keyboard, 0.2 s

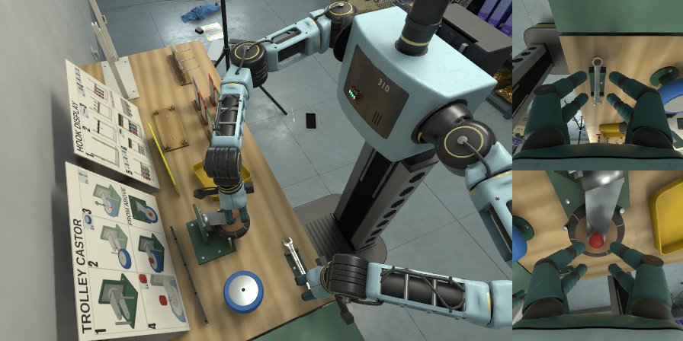R -45 748 405, 9 100 2, -12 -1 99, 32, tips 19 -24 131, 19 24 131, -19 24 131, -19 -24 131. L 149 781 228, -10 97 24, -93 0 -38, 29, tips 19 23 131, 19 -22 131, -19 -22 131, -19 22 131. Base. Camera 1672, 0 81 59, 100 -1 0

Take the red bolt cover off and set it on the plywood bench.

R> f11 s1 x1
